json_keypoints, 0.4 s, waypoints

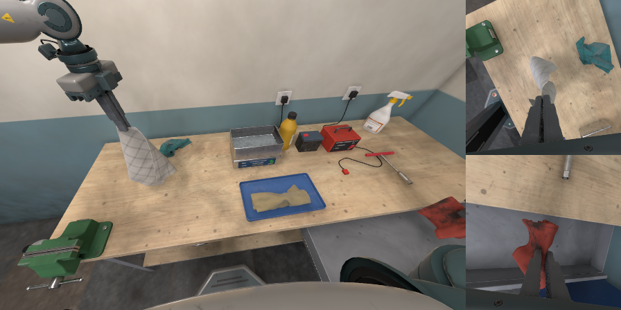R 223 -856 1038, 0 -35 -94, 0 -94 35, 9. L 564 269 1282, 0 1 -100, 97 -25 0, 3. Base. Head -8 48. Camera 131 -13 1582, 66 -9 -75, -14 -99 0
{"right": {"points": [223.3, -814.0, 1150.6, 223.4, -843.1, 1033.3, 223.4, -869.8, 1043.4]}, "left": {"points": [564.5, 268.3, 1401.8, 575.2, 266.1, 1281.7, 553.4, 271.8, 1281.8]}, "base": [0.0, 0.0, 0.000], "head": [-0.140, 0.839]}

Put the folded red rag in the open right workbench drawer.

{"right": {"points": [177.3, -917.1, 1061.3, 177.1, -970.0, 952.9, 177.2, -991.1, 966.0]}, "left": {"points": [564.5, 268.5, 1401.9, 574.0, 266.5, 1281.8, 554.6, 271.5, 1281.9]}, "base": [-0.1, -0.2, 0.000]}
